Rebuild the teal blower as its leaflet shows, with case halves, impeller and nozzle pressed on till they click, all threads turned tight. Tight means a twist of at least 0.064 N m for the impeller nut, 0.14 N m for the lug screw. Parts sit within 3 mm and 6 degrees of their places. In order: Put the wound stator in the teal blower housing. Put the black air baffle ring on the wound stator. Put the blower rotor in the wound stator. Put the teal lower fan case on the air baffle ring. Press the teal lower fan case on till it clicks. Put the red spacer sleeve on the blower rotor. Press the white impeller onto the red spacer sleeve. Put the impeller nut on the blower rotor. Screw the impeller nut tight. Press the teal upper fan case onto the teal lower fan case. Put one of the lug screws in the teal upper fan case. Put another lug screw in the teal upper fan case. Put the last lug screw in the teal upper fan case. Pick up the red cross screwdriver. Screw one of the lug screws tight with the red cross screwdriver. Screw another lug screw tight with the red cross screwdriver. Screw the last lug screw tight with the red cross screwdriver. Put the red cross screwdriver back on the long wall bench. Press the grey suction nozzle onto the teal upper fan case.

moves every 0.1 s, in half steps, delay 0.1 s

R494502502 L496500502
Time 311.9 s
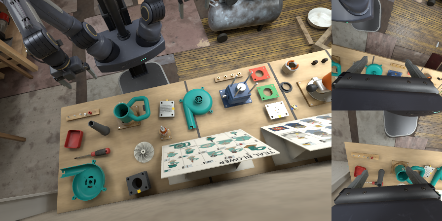C568 R390653347500600499593501536110e339587409 L517640421501600500593499536110e472587487

R496498500 L496494496
R498484498e508482486 L496482496500500500500e506480488
R498468498e508464488 L494466498e504462490
R496458500e508458488 L494456498e504454490
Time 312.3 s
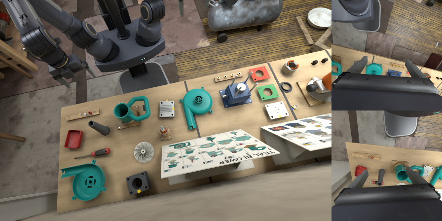C568 R390650347500600499593501536110e339586410 L517637421501600500593499536110e471586487

R496454500e506458488 L496452498e506456488
R496458498e506460486 L496456498e506456488
R496470498e508458486 L494466496e506456488
R496488500e508470486 L494484496e506468488
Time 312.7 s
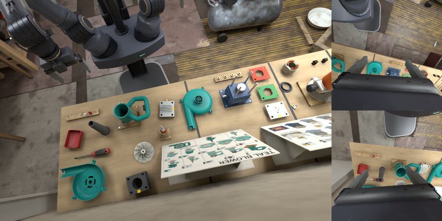C568 R389640347500600499593501536110e339577410 L517627422501600500593499536110e471577487

hold
R496504498
hold
hold
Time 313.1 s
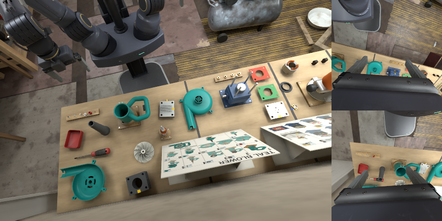C568 R389639347500600499593501536110e339573410 L517626422501600500593499536110e471573487

L512510504500500500460
L528522510500498500460
L546534518500496500460
L558542522500496500460
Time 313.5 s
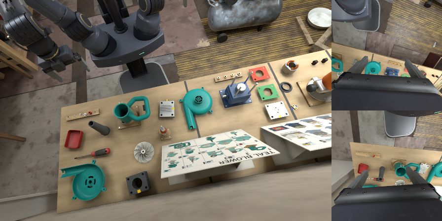C568 R389639347500600499593501536110e339573410 L522629423501600500593499537100e471573487

L568548528500496500460
L576552530500496500460
L578554532500496500460
L578556532500496500460
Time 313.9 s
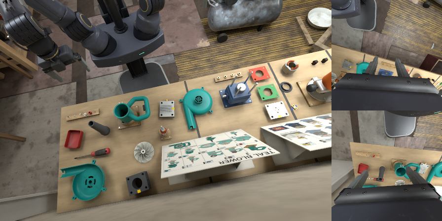C568 R389639347500600499593501536110e339573410 L538640430501600500592499540043e474572482

L578554530500494500472
L576552530500494500500
L580554532500496500500
L578554530498496500500
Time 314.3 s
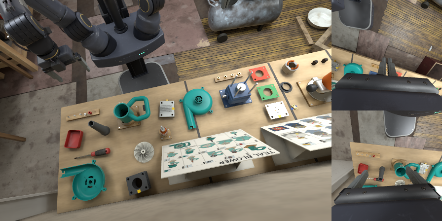C568 R389639347500600499593501536110e339573410 L556652437500600500590500544005e482572474

L576554530500494498500
L576554532500494498500
L576552530500496500500
L578552530500496500500
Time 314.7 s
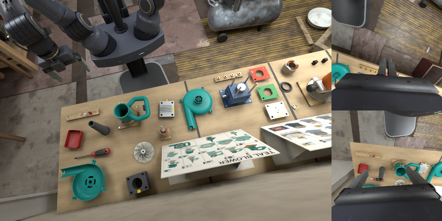C568 R389639347500600499593500536110e339573410 L575664444500600500588500547005e495576465

L576554530500494498500
L574552530500494498500
L566546528
L558540524500496500500
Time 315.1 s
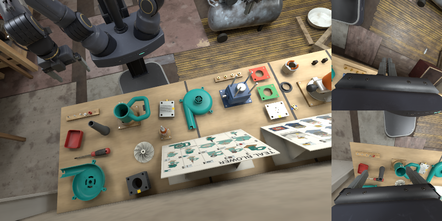C568 R389639347500600499593500536110e339573410 L592675451499600500587500550005e511586458

L542532518
L528524512
L512512506500498498500
hold
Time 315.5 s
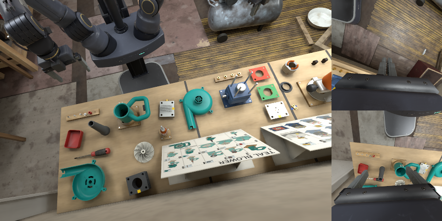C568 R390639347500600499593501536110e339573410 L602682455499600500586501551005e521595457

hold
hold
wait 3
L492498500
hold
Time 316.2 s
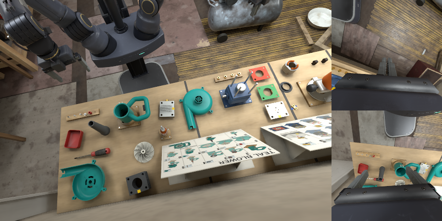C568 R389639347500600499593501536110e339573410 L602682455499600500586501552005e521596457

hold
hold
B502502499
B509509494
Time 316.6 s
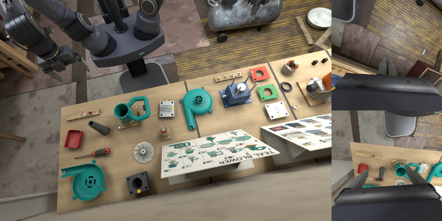C568 R389639347500600499593501536110e339573410 L602682455499600500586501552005e521595457

L496500498 B518518488
B528527483
B535534479
B541539475
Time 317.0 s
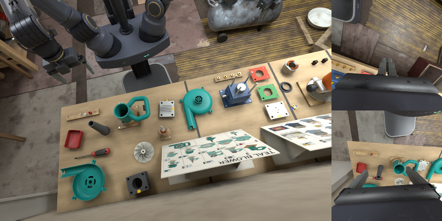C568 R397639343500600499595500532110e347573408 L613681443499600499588501548005e530596449

B547540469
L520526480 B550540467
B548543474
B544543479
